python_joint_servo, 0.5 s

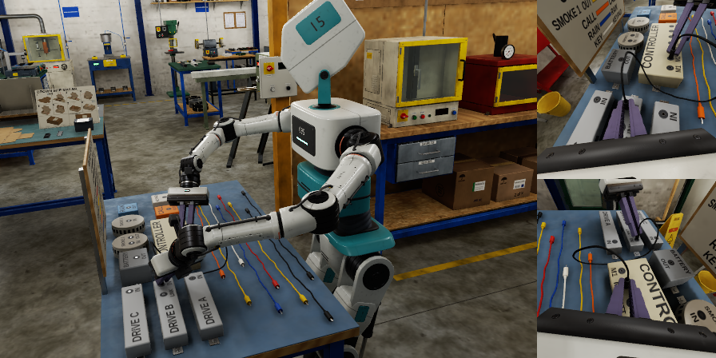R joints 80 31 -94 88 97 -36 -21, 557 31 73, 25 68 -69, 94 -33 1, 12. L joints 73 44 -78 57 122 -60 -69, 643 230 62, 29 -65 -70, -92 -39 -1, 11. Torso joints 384. Base. Camera 659 1348 720, -26 -90 -34, -95 29 -4
right.servo_j([1.401, 0.543, -1.636, 1.536, 1.693, -0.636, -0.372])
right.gripper.move(0.012)
left.servo_j([1.266, 0.772, -1.363, 0.999, 2.125, -1.042, -1.204])
left.gripper.move(0.011)
torso.move(0.384)
base.move(0.000, 0.000, 0.000)

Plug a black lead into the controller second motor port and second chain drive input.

right.servo_j([1.400, 0.529, -1.639, 1.521, 1.694, -0.661, -0.368])
right.gripper.move(0.000)
left.servo_j([1.268, 0.758, -1.370, 0.983, 2.106, -1.055, -1.193])
left.gripper.move(0.000)
torso.move(0.382)
